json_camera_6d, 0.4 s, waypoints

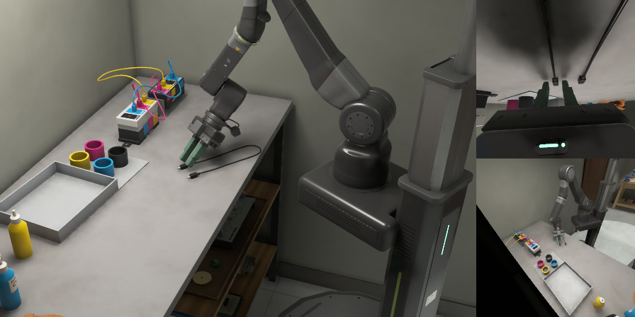R -146 4 1761, -57 82 7, 56 44 -70, 26. Base. Camera 1810, 1 -85 -53
{"arm": {"position": [-0.146, 0.004, 1.761], "rotation": [0.607, 0.357, 0.710, 0.559, 0.444, -0.701], "gripper": 0.026}, "base": [0.000, 0.000, 0.000]}

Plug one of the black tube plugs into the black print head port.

{"arm": {"position": [-0.150, 0.011, 1.763], "rotation": [0.606, 0.358, 0.711, 0.559, 0.445, -0.700], "gripper": 0.026}, "base": [0.000, 0.000, 0.000]}
